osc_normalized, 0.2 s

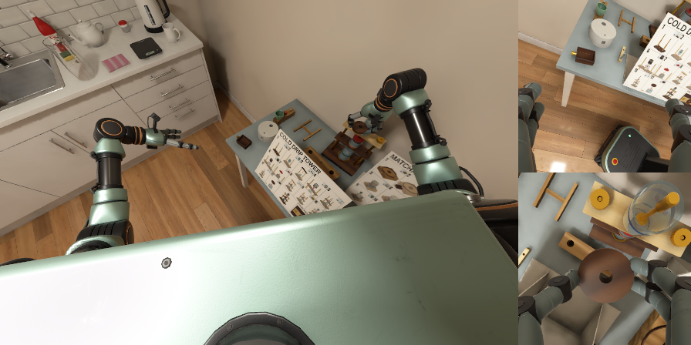R 507 -486 341, 20 -11 -97, -45 -89 1, 49, tips 0 -33 145, 12 34 147, -12 33 146. L 575 217 314, 26 -70 -67, -75 -58 31, 126, tips 0 75 145, 12 -74 147, -12 -74 147. Base. Camera 115 -10 890, 42 -7 -90, -16 -99 0

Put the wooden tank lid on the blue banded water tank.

[0.010, -0.137, 0.159, -0.001, -0.001, -0.056, 0.45, 0.000, 0.000, 0.000, 0.000, 0.000, 0.000, 0.000, 0.000, 0.000, -0.003, -0.003, 0.002, 0.000, 0.000, 0.000, -1.00, 0.000, 0.000, 0.000, 0.000, 0.000, 0.000, 0.000, 0.000, 0.000, 0.000, 0.000, 0.000]
